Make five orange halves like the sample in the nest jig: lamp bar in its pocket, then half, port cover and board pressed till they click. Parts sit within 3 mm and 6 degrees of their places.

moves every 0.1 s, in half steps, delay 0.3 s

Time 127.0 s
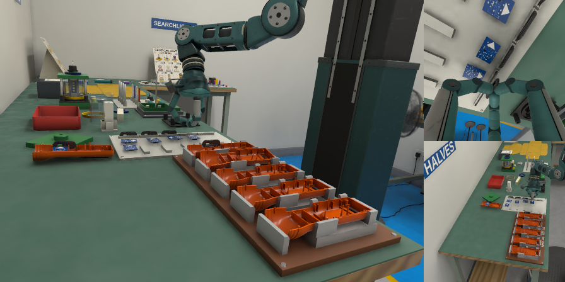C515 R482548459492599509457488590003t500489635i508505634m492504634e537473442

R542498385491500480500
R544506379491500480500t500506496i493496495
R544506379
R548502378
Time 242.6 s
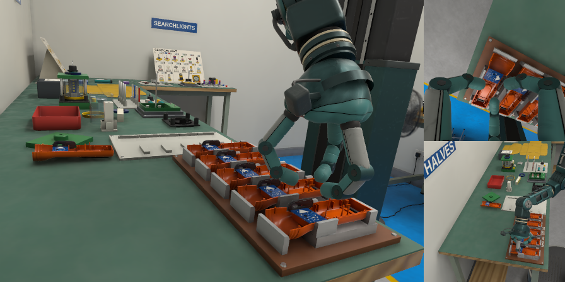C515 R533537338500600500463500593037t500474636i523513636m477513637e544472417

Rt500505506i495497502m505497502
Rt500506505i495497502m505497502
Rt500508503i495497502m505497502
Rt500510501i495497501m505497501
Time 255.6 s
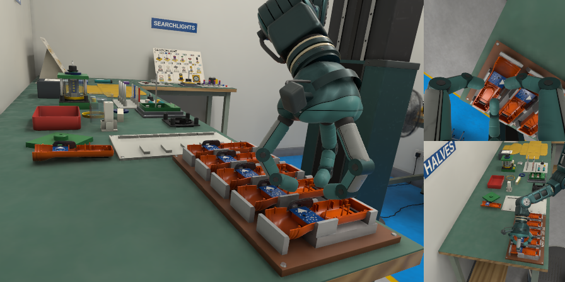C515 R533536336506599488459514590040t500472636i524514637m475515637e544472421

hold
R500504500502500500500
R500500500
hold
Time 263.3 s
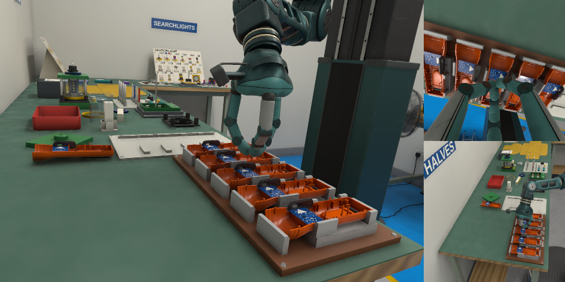C515 R518535370500600499482501598000t500496650i509505651m491505652e553474441

R500500500
hold
R500504498
R500508500
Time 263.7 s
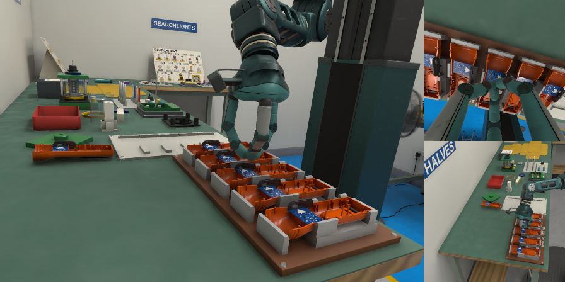C515 R517537372500600500482500598000t500495650i509505651m491505652e553474441

R500510500
R500510500
R500510500
R500510500
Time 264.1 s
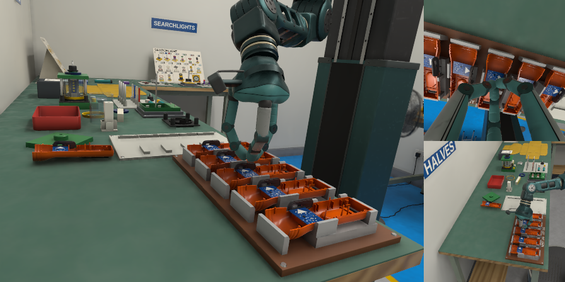C515 R517538371500600500482500598000t500496650i509505651m491505652e553474441

R500508500
R500508500
R500508500
R500506500
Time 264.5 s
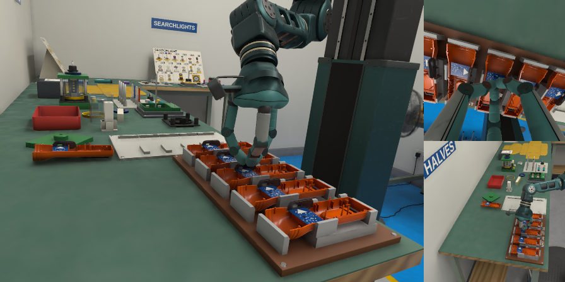C515 R517540371500600500482500598000t500496650i509505651m491505652e553474441

R500506500
R500508500
R500512500
R500516500
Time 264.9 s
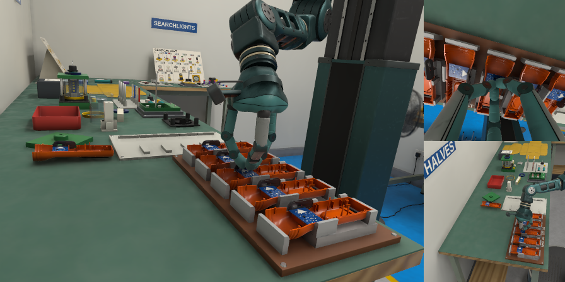C515 R517542371500600500482500598000t500496650i509505651m491505652e553474441

R500518500
R502524502
R502528502m503498499
R500532502
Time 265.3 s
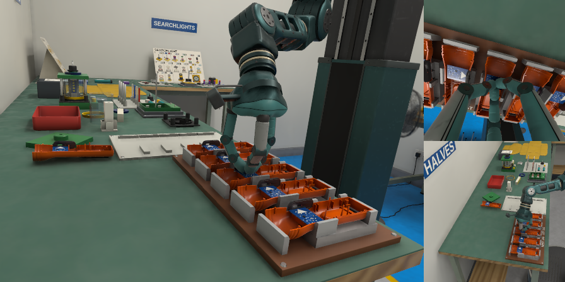C515 R517543371500600500482500598000t500495650i509505651m492505651e552474440

hold
R502530502i498499500
R502520502
R502506502
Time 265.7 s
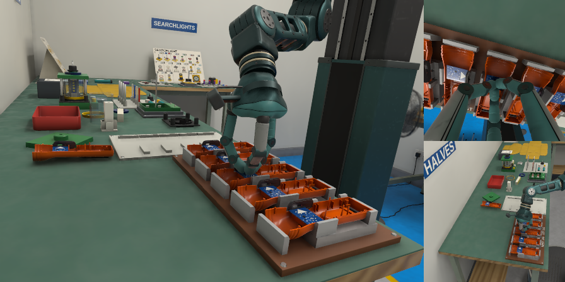C515 R517544371500600499482501598000t500496650i509505650m491505650e552474440

R500480502
R498456508
R485448536
R470460569
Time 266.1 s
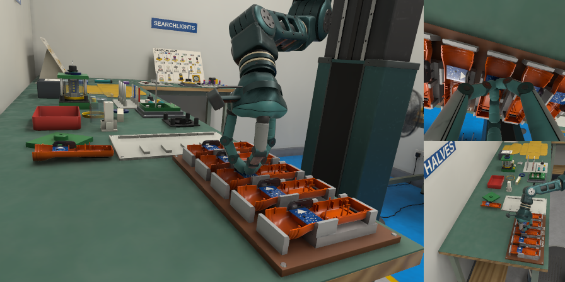C515 R517544371500600500482500598000t500496650i509505651m492505651e552474440

R464482575
R468502563
R479516541
R491518518
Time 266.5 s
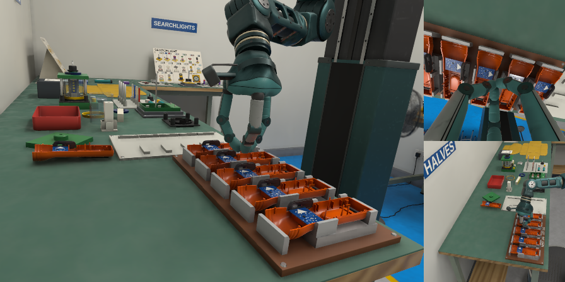C515 R513535379500600500482500598000t500496650i509505651m491505652e556474443

R496512506
hold
hold
hold
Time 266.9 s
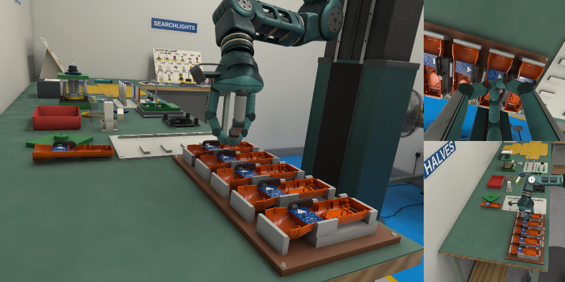C515 R509537388500600500482500598000t500496650i509505651m491505652e559473443

R500514500
R500526500
R500528500
R500520500
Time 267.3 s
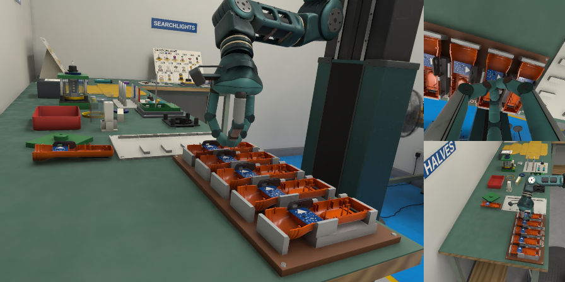C515 R509537388500600500482500598000t500496650i509505651m491505652e559473443

R500518500
R500518500
R500518500
R500524500
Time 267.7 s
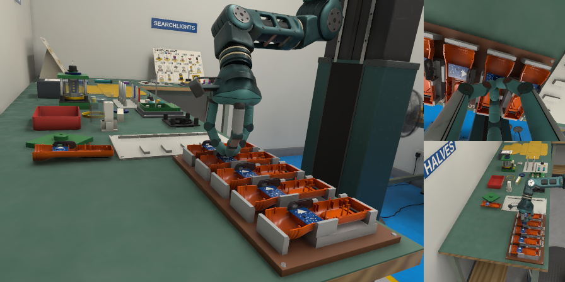C515 R509542388500600500482500598000t500496650i509505651m491505652e559473443

R500530500m502499499
R500532500
hold
R502528500
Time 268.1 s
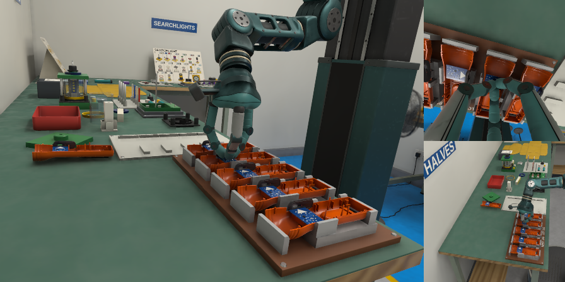C515 R509544388500600499482501598000t500496650i509505650m491505651e558473443

R502520500
R502506500
R502480500
R498454506
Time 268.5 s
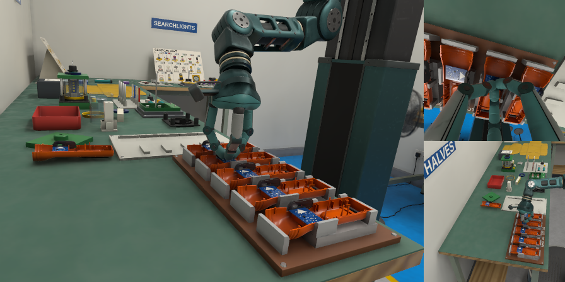C515 R508544388499600499482501598000t500497649i509505650m491505650e558473443

R483448537
R470462567
R466484575
R470502565
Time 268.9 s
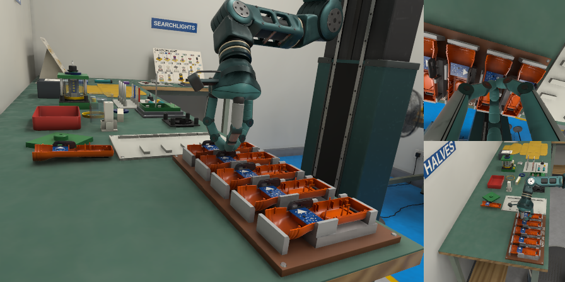C515 R508539388500600500482500598001t500496650i510506651m490506651e559473443

R479514541
R489518518
R496512508
hold
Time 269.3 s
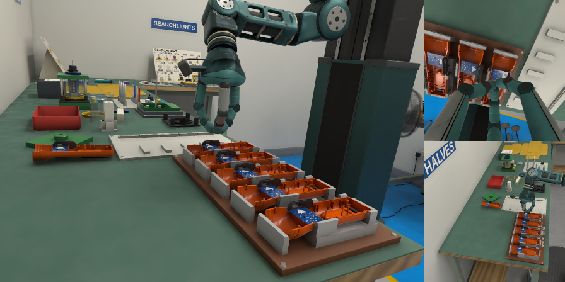C515 R502535403500600499482501598001t500496650i510506651m490506651e561473440

hold
hold
R500514498
R500526498
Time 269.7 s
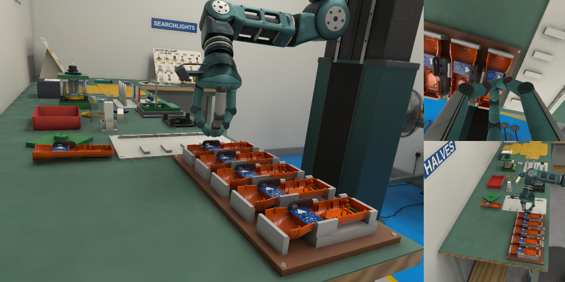C515 R501537405500600500482500598001t500496650i510506651m490506651e561473440

R500526500
R500520500
R500518500
R500520500
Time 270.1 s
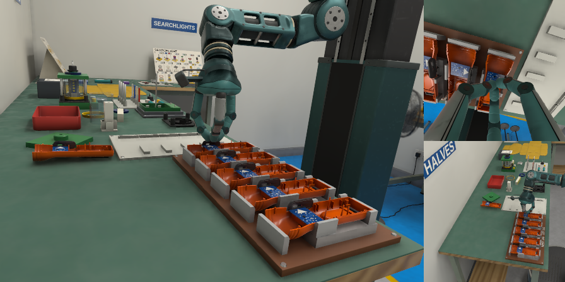C515 R501541405500600500482500598001t500496650i510506651m490506651e560473440

R500520500
R502524500
R502528500
R502530500m502499500
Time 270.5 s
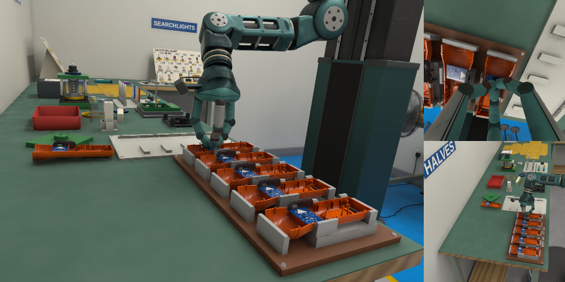C515 R500543405500600500482500598000t500496650i509505650m491505650e560473439

hold
R502528500
R502520500
R502508500
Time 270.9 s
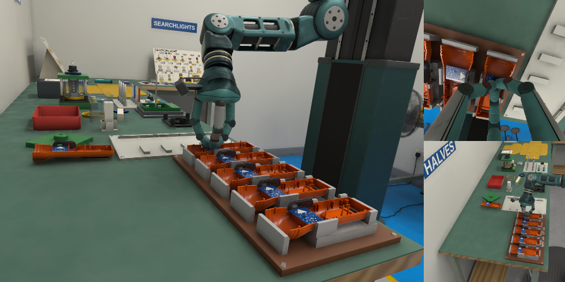C515 R500544405499600499482500598000t500496649i509505650m491505650e559473439

R502490500
R502470500
R500464502
R502472502
R502484502
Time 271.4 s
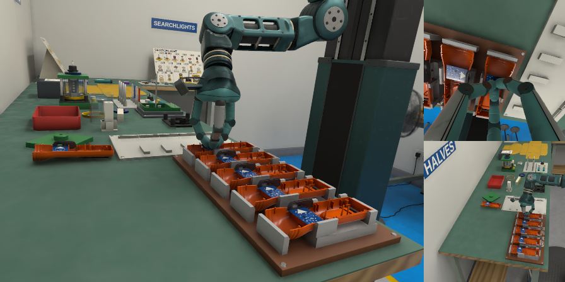C515 R501543405500600500482500598001t500496650i510506651m490506651e560473439

hold
hold
hold
R510468506t500490494i513507487m487507487
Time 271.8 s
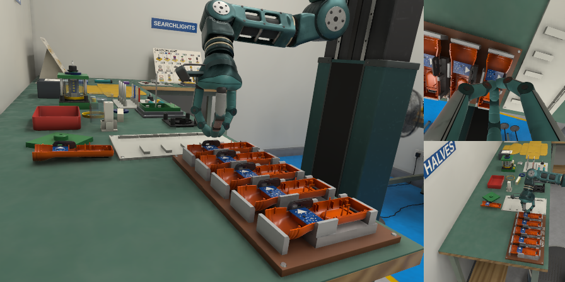C515 R501537405500600500482500598001t500496650i510506651m490506651e561473440

R520434513t500474490i521512488m479512488
R529412519t500469494i521512493m479512493
R531408519t500477498m486508500
R527422515t500489500
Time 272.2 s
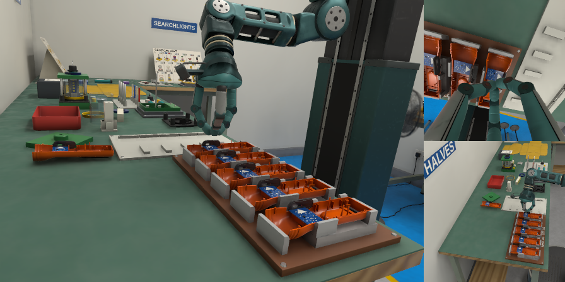C515 R501537405500600500482500598001t500496650i510506651m490506651e562473440

R518444511
R512462508t500499499
R508476506t500501499
R504488504t500500499
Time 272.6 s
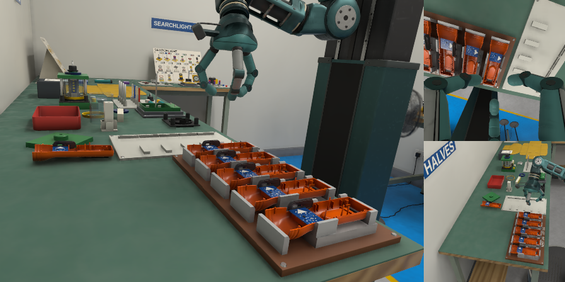C515 R507518409499600500482500598053t500466643i530517641m470517641e567472440

hold
hold
hold
hold
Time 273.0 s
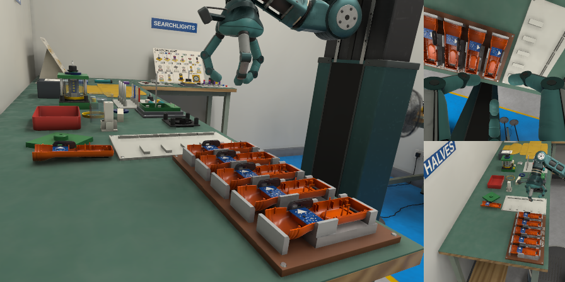C515 R509511411500600500482500598056t500464641i531518642m469518642e568472440

hold
hold
hold
hold
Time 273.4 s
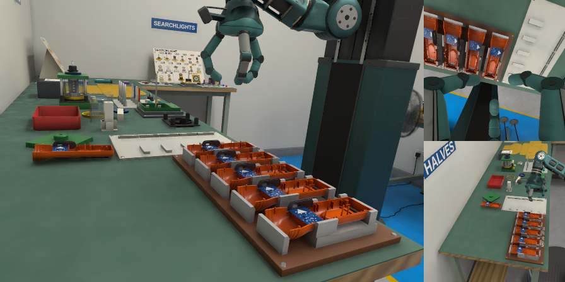C515 R509511411500600500482500598056t500464641i531518642m469518642e568472440

hold
hold
hold
hold
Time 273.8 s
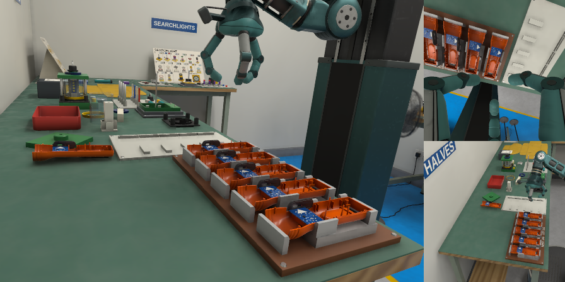C515 R509511411500600500482500598056t500464641i531518642m469518642e568472440

done
